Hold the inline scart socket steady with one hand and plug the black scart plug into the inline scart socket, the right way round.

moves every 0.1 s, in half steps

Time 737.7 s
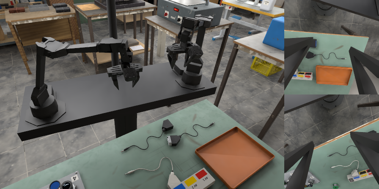C538 R482631427499600500593501536066 L546614448501600501594499535066

R500484500500500496500 L500488500496500503500
R500484500500472496500 L502488501496528503500
R500484500500428496500 L502488501498572504500
R500484500503390495500 L502488501498610504500
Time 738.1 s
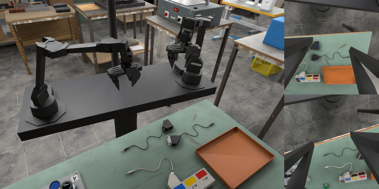C538 R482631427499600500582501557066 L546614448501600502599499512066

R498484499503372495500 L502488501500628504500
R498484499503368495500 L504506484498614508500
R499484497503368495500 L508534456496584511500
R516500491503390490500 L514558430492558514500
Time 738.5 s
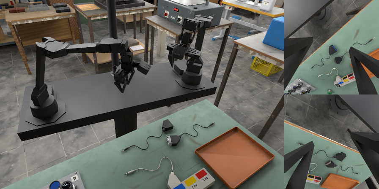C538 R482631427499600502518498598066 L546617444498600502587503450066

R545526481504426480500 L517574416492544514500
R571546466508458470500 L514576409490542515500
R586556456510474462500 L510574407490542515500
R588556453511478460500 L508570406489542517500
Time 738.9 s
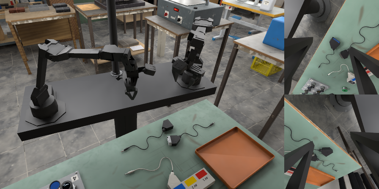C538 R492638422512599507488494599066 L549630430490600499571506429066

R588554453512480458500 L506564407488540518500
R589548455510478457500 L506556407485540519500
R593540456509478455500 L504552406483542518500
R594538458509478455500 L504552406484542516500
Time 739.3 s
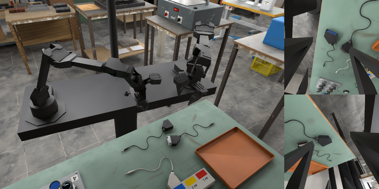C538 R506648415532593516473493596066 L550642416481598497550507414066

R593538460509480455500 L506554407486542517500
R590536461510480453500 L506556407488542518500
R588536462511480456500 L507558408488542518500
R587540471511482460500 L506560410488540518500
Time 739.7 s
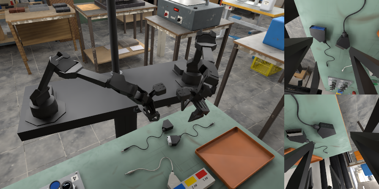C538 R519658410549583526459496591066 L551654403472596499526507404066

R585546487508486470500 L507560413486542517500
R570536502505492478500 L505546429488532514500
R547514510 L502520455492520510500
L499498477
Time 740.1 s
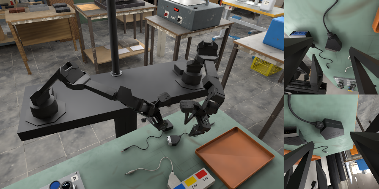C538 R528666408554578531454497589066 L552663393466594501509504400066

hold
hold
R510488503
R510506510497498494500
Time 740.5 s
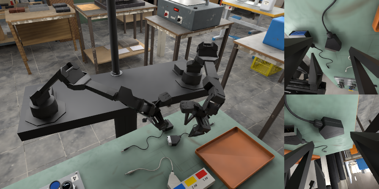C538 R529666409555577531454497589066 L552664393465594502508505400066

R512522516494498494500
R511532522494496494500
R518522521494498494500
R525508514495498493500
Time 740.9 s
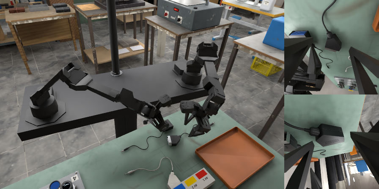C538 R530673412556577530452501588066 L552664393465594502508505400066

R527502508
R528498507
R525494505
hold
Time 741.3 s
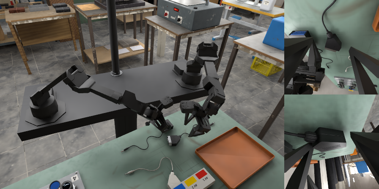C538 R533676413556577530452501588066 L552664393465594502508505400066

hold
hold
R510478499499502493460
R510478499499502493460
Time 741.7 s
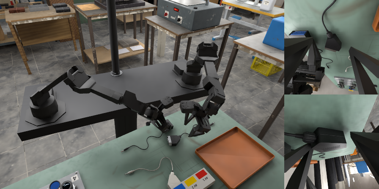C538 R534676413557577529452502588052 L552664393465594502508505400066

R509480500498502495460
R506480501498500495490
R504480500497500496490
R504480500497500496490
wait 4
R503434506498498492500
R499392513497498489500 L491484491495500502500
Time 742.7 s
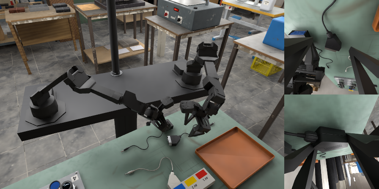C538 R534676413557577529453502588050 L552664393465594502508504400066

R492366532 L459490475490500501500
R484350553497498489500 L426498459484498500500
R477372574 L423498462
R473402586498498492500 L441492474
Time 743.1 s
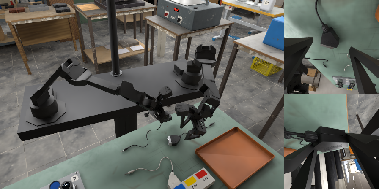C538 R531664419557577529453502588050 L545666389466594498509501400066

R481424567
hold
hold
hold
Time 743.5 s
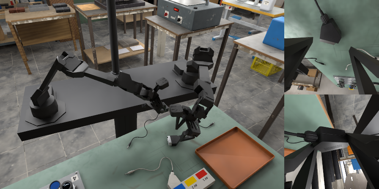C538 R528661428556577530452502588050 L542666388466594497508500400066

hold
hold
L498492495496500495500
L495504497499500490500
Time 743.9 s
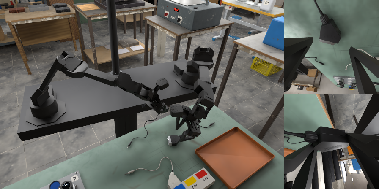C538 R528661428556577530452502588050 L542666388466594497508500400066

L491514500499502486500
L485516503499504486500
L484516500499504490500
L485514494
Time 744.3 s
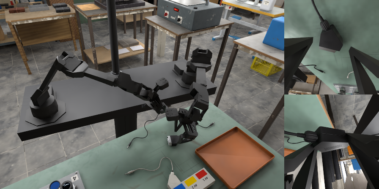C538 R528661428556577530452502588050 L541672389474597499507501400066

L490512490496500498500
L492508489
L492498489496500500500
hold
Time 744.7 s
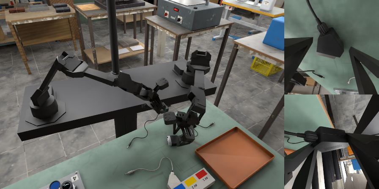C538 R528661428556577530452502588050 L540676389475597500507502400066

hold
hold
L491484495
L487488495
hold
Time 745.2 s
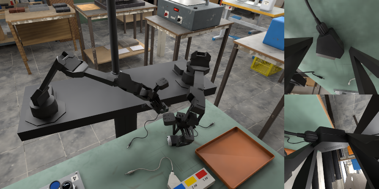C538 R528661428556577530452502588050 L540677388476597500507502400066

hold
hold
hold
L497484494496500503460
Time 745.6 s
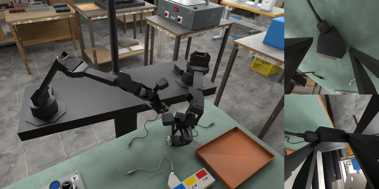C538 R528661428556577530452502588050 L539677389476597500506502400066

L497484494496500503460
L497482494496500503460
L497482494497500501490
L497482494497500501490
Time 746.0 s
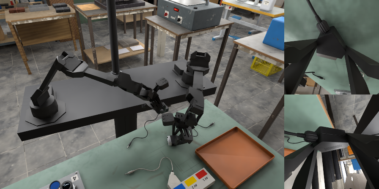C538 R528661428556577530452502588050 L539677389476597501506502400046

L497482494495498502490
L497484494495498502500
hold
hold
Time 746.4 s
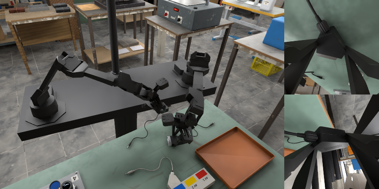C538 R528661428556577530452502588050 L539677388476597500507502400046

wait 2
R465448476507500492500 L519448511483504498500
R430448457516500495500 L539418524471506495500
R409440438525500496500 L545396530457508490500
R408438431533502498500 L535384524449506490500
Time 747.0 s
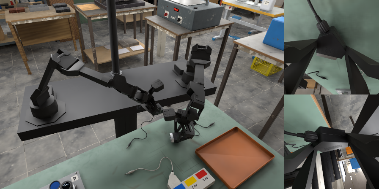C538 R522661426555576534450497587050 L542675391478597496504496400046

R418448441537502500500 L514394519445504488500
R433458456537498502500 L493410517445506488500
R449458467537498502500 L473422515445508488500
R463454468537496500500 L465428510445508488500
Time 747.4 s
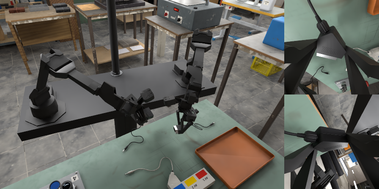C538 R507658415552569551451475584050 L545663395486594468500467405046

R468460466538498501500 L462432506443508487500
R472466464537498502500 L460434503443508487500
R472468464539498503500 L458434502443510487500
R473466467537498504500 L455432503443510487500
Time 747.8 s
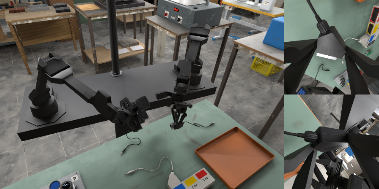C538 R502655410549558565452456576050 L539658396492583444494444417046

R474466468537498502500 L453432502443512487500
R478466470537496502500 L451434502444512485500
R478468470537496502500 L448448503448514483500
R478468470537496502500 L445458504450514479500
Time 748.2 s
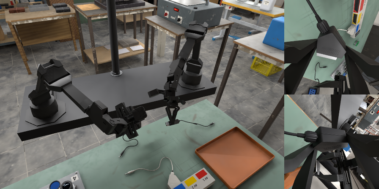C538 R497653405545545577454438564050 L532654397496566425487425435046

R481468469536498501500 L442458502451514477500
R483468468536498501500 L440456501449514476500
R486468467536496501500 L440458501448512478500
R486468467536496501500 L437456502447512480500
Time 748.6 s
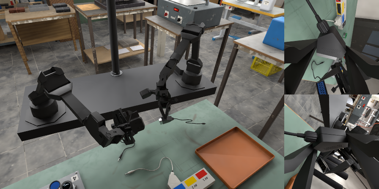C538 R494651400543530585456425549050 L523649397497544410476413457046

R485468469536496501500 L436448501446512482500
R487468470536496501500 L432442499446510482500
R484470471536496501500 L431440501445510483500
R484470471536498501500 L429438500444510485500
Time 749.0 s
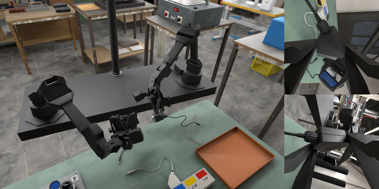C538 R491649396540513591459414531050 L513644398495519402465408483046

R486470472536498501500 L427438501443510487500
R490470472534498501500 L430442502448508487500
R493474480523498499500 L446452502461506492500
R497476489
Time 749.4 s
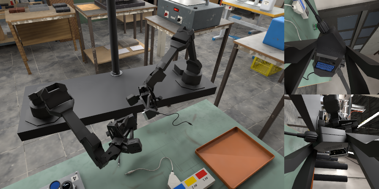C538 R489647392539497592462408513050 L503638398491494401457410509046

L485468498
hold
hold
hold
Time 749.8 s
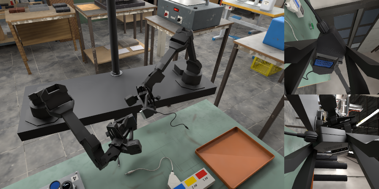C538 R489646392539495592462408511050 L501638398490491401456411512046

R501484498
hold
hold
hold
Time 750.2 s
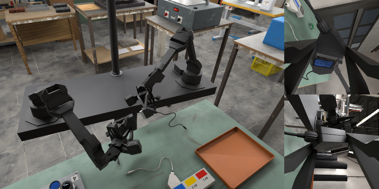C538 R489646392539495592462408511050 L501637398490491401456411512046

hold
hold
L488488493493502512500
L478500490493502517500
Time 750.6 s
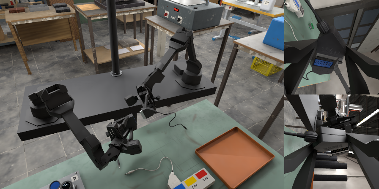C538 R489646392539495592462408511050 L501638398490491401457410512046

L474504490493502517500
L473496492
L477486496
hold
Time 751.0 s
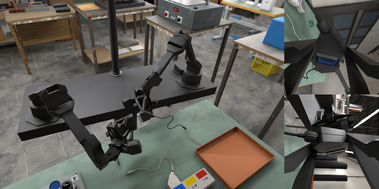C538 R489646392539495592462408511050 L498641397490490401462408513046

hold
hold
hold
hold
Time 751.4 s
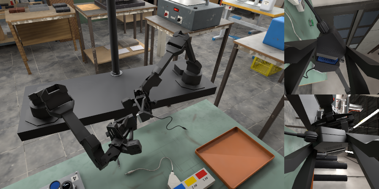C538 R489646392539495592462408511050 L498642397490489401462408514046

L496476500496500503500
hold
L494476499
L488476498
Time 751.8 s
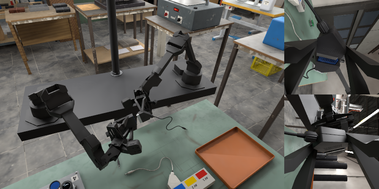C538 R489646392539495592462408511050 L498642397490490401462409513046

L481478497
L476482498
L472484501495502504500
L475484500
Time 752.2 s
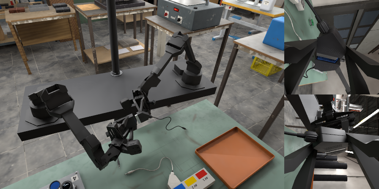C538 R489646392539495592462408511050 L496642396490490401462409513046

L478482499
hold
L490478497
hold
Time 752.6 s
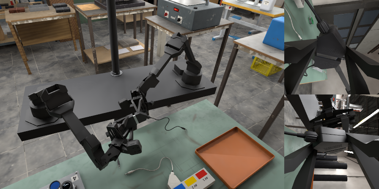C538 R489646392539495592462408511050 L494642396490489401462408514046

L491478500
hold
hold
hold
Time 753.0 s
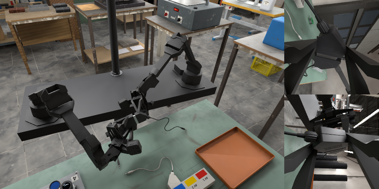C538 R489646391539495592462408511050 L494642396490489401462408514046

R506480506498498495500 L480480507496504503500
R512478516499496493500 L469482515495508504500
R518474526 L455486523496512503500
R522472535500494491500 L439490532496516503500
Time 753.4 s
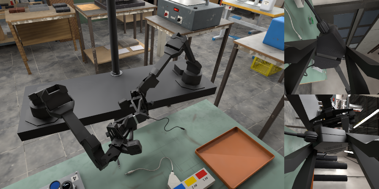C538 R489647391538495592462408511050 L494643396490489401463408514046

R529468546499492490500 L423492544497520501500
R534466555500490488500 L406496558498522499500
R538462567 L392498568499526497500
R543460574500488488500 L380502577500528496500
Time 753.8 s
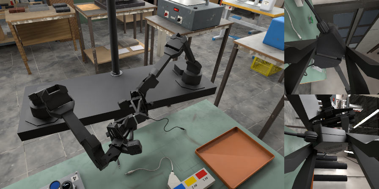C538 R489647391538495592462408511050 L493643396490489401463408514046

R544458577 L379502579
L378502581
R545458580501486487500
hold
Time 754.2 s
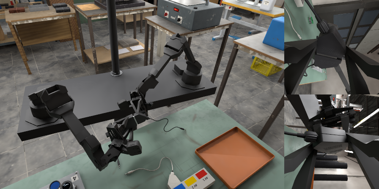C538 R489647391539495592463408511050 L493643395490489401463408514046

hold
hold
L379506586499534502500
L381510587499536506500
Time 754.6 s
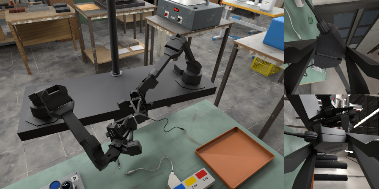C538 R489647391539495592463408511050 L493643395490489401463408514046

L381508587499536506500
L381504587
R544458582 L382484585499530493500
L382468581499526486500
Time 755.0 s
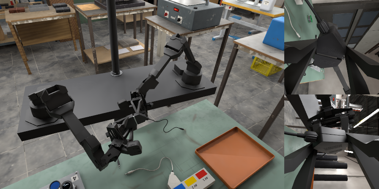C538 R489647391539495592463408511050 L493643395489488401466407515046

L382470581500526484500
L382480581
L383498584500532504500
L384514586498536515500
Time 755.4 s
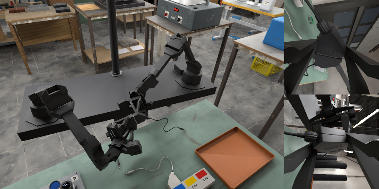C538 R489646391539495592462408511050 L492643395489490401460409514046

hold
L382508585
L384486582499528493500
L385470580499524486500
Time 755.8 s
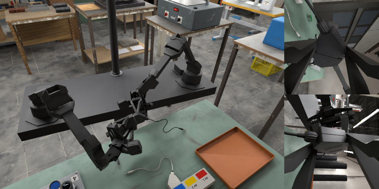C538 R489646391539495592462408511050 L492643395488488401466407516046

L383472579500524484500
L382480581
R544460582 L379498586499532502500
R545460584 L376514592499536511500
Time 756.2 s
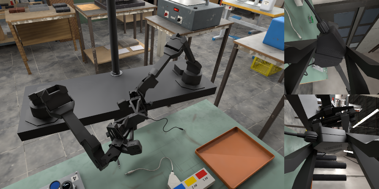C538 R489646391539494592461408510050 L492643395489490401461409514046

R547460585 L375516593499538511500
L376512592
L377490590499532497500
L378468588500526488500
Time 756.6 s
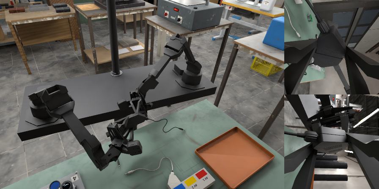C538 R489646391539495592463408511050 L492643395488488401465408515046

L378464588
L378468588
R544460586 L379494591499530493500
L379518591500532496500
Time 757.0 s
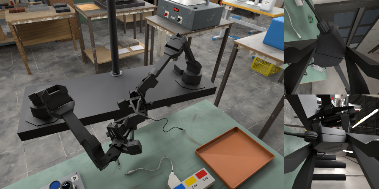C538 R490646391539494592461409510050 L492642395490490401462408513046

L379524591
hold
R544460586499484490500 L381522592500532496500
hold
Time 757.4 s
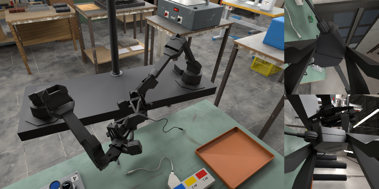C538 R490646391539495592462408511050 L492643395489489401464408514046

L381518592501532494500
R542458581 L384516586
R534462562499488490500 L406508567500524496500
R525468541499492493500 L433498543499518497500
R513474521499496493500 L462488523498510499500
R503480504500498496500 L492478507497504501500
R494484490499502497500 L516472493496498503500
R487486479 L534468484495494504500
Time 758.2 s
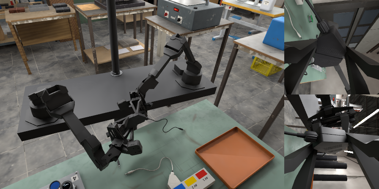C538 R490647391539495592462408511050 L492643395489489401464408515046

R485486478499504497500 L538466480
R487486479 L535466483
R492482489500502496500 L519468490496496503500
R498478499500500496500 L504470497496500503500
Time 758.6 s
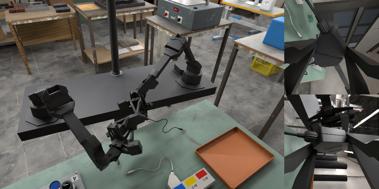C538 R490647391539495592462408511050 L492644395488489401464408515046

R500476500 L500470500
hold
hold
L499470502496500503518
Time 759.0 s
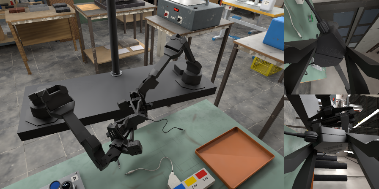C538 R490647391539495592462408511050 L492644395488489401464408515046

hold
R499478502498500495500
R499478502
hold
hold
